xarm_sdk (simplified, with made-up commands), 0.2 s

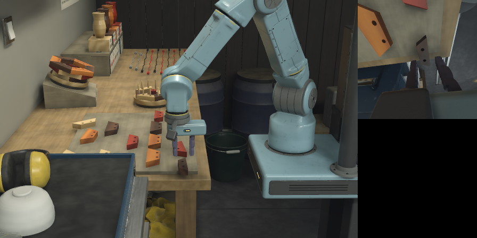R 431 223 67, 0 0 -100, -100 -7 0, 34. Camera 429 1436 603, 0 -94 -34, -100 0 0
arm.set_servo_cartesian([430.8, 223.4, 67.1, 179.8, -0.1, -86.2])
arm.set_gripper_position(399)

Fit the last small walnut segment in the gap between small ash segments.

arm.set_servo_cartesian([430.8, 223.5, 65.3, 179.8, -0.1, -86.2])
